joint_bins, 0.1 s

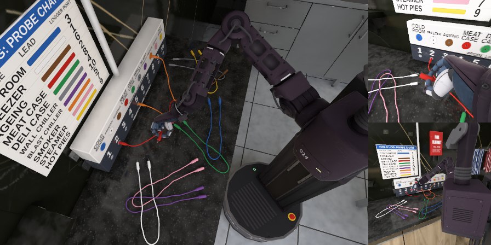R joints -18 117 -9 119 32 -30 146, 487 -364 143, 44 40 -80, 65 -76 -2, 1, tips 14 29 90, 16 48 92, 6 38 53, -8 36 47, -18 35 43. Torso joints 730. Base. Camera 580 13 903, -23 -44 -87, -86 51 -3

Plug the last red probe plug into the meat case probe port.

129 128 127 128 128 129 128 0 128 128 128 128 128 128 128 128 128 128 128 128 128 128 128 128 142 140 121
